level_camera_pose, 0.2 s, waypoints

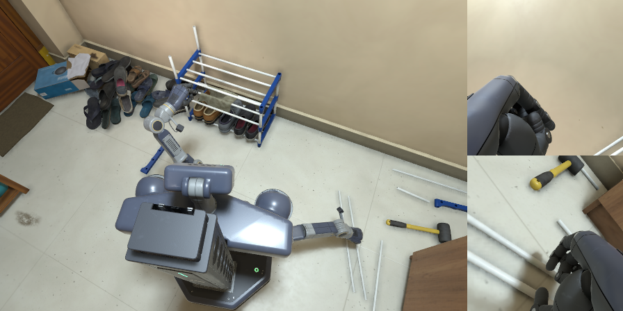R 546 1529 321, 0 100 0, 100 0 -5, 14, tips 17 27 106, 17 67 107, 7 43 74, -10 40 65, -21 39 59. L -214 904 811, 51 54 67, -33 84 -43, 0, tips 21 -44 81, 17 -48 124, 6 -44 74, -10 -40 66, -23 -38 60. Base. Camera 1586, -5 88 48, 100 5 0
R637882330500600500600500495014t500500500i500500500m500500500r500500500l500500500 L447726453551554567467584457000t500500500i500500500m500500500r500500500l500500500 B500500500

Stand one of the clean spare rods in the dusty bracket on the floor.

Rt499500500 Li500501500l500500501
